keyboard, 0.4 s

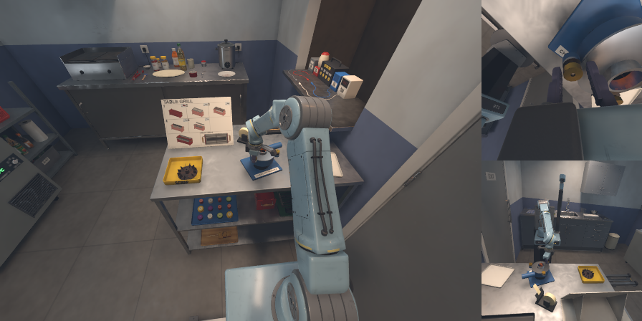R 66 600 619, 0 100 1, 23 -1 97, 34. Base. Head -6 44. Camera 1582, 0 70 72, 100 0 0

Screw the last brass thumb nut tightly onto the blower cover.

> d12 w2 q44 l1
